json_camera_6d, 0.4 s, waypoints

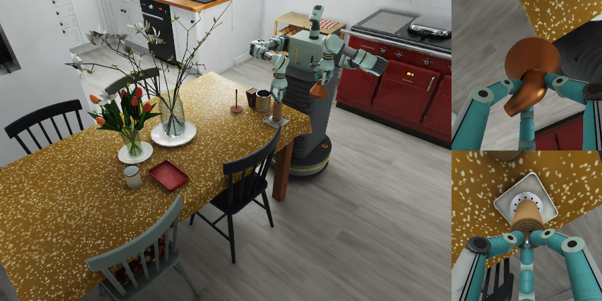R 321 -316 1964, 3 76 65, 94 20 -28, 10, tips 0 -13 146, 11 7 145, -11 7 145. L 571 -402 1881, 2 76 65, -69 -46 56, 22, tips 0 34 145, 11 -6 146, -9 -5 145. Base. Camera 1205, -2 -76 -65
{"right": {"position": [0.321, -0.316, 1.964], "rotation": [0.348, -0.614, 0.708, 0.937, 0.204, -0.284], "gripper": 0.010, "thumb": [0.000, -0.013, 0.146], "index": [0.011, 0.007, 0.145], "middle": [-0.011, 0.007, 0.145]}, "left": {"position": [0.571, -0.402, 1.881], "rotation": [-0.722, 0.462, -0.515, -0.692, -0.457, 0.559], "gripper": 0.022, "thumb": [0.000, 0.034, 0.145], "index": [0.011, -0.006, 0.146], "middle": [-0.009, -0.005, 0.145]}, "base": [0.000, 0.000, 0.000]}

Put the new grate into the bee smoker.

{"right": {"position": [0.321, -0.312, 1.968], "rotation": [0.348, -0.614, 0.708, 0.937, 0.204, -0.284], "gripper": 0.004, "thumb": [0.000, 0.006, 0.135], "index": [-0.012, -0.006, 0.129], "middle": [0.011, -0.005, 0.129]}, "left": {"position": [0.571, -0.403, 1.881], "rotation": [-0.722, 0.461, -0.516, -0.692, -0.458, 0.559], "gripper": 0.007, "thumb": [0.000, 0.003, 0.130], "index": [-0.016, 0.020, 0.120], "middle": [0.013, 0.012, 0.127]}, "base": [0.000, 0.000, 0.000]}
